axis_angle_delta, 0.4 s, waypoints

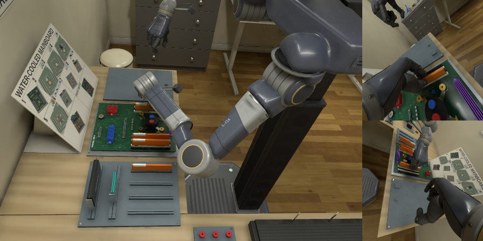R 383 -305 162, 0 0 -100, 50 87 0, 32, tips 15 15 109, 16 80 109, 6 44 74, -10 40 66, -21 39 60. L 412 -76 55, -3 -6 -100, -2 100 -6, 0, tips 15 -40 123, 24 -53 125, 6 -54 125, -10 -43 56, -22 -42 51. Base. Camera 424 746 825, -12 -69 -72, -99 6 10

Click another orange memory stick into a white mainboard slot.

right position: 0.0 0.0 0.0; gripper: 3.2; thumb: 0.0 0.0 0.0; index: 0.0 0.0 0.0; middle: 0.0 0.0 0.0; ring: 0.0 0.0 0.0; little: 0.0 0.0 0.0
left position: 0.1 0.1 -0.7; rotation: 0.18 0.98 0.02 0.5; thumb: 0.9 -4.8 -3.5; index: -0.8 3.0 -1.8; middle: -0.2 2.6 -1.8; ring: 0.0 0.0 0.0; little: 0.0 0.0 0.0
base: 0.0 0.0 0.0
